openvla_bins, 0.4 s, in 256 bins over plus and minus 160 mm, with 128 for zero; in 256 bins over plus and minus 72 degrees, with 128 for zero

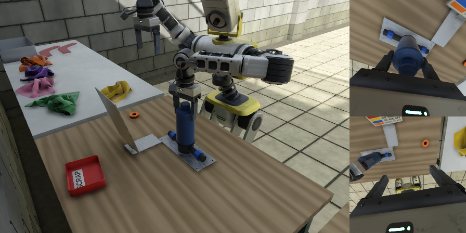R -107 -275 1015, 3 86 51, -65 -37 66, 110. L 39 -11 945, 3 86 51, -74 -32 59, 70. Base. Camera 644, -3 -86 -51

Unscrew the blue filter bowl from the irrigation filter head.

128 128 128 128 128 128 255 128 128 128 125 55 85 140 128 128 128
